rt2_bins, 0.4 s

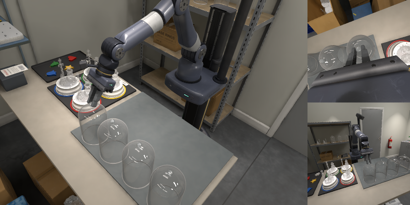R 712 -12 198, 50 -2 -87, -2 -100 1, 17. Base. Camera 1031 569 763, -58 -49 -65, -69 72 8

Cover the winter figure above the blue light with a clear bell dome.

0 128 126 153 129 127 119 255 128 128 128
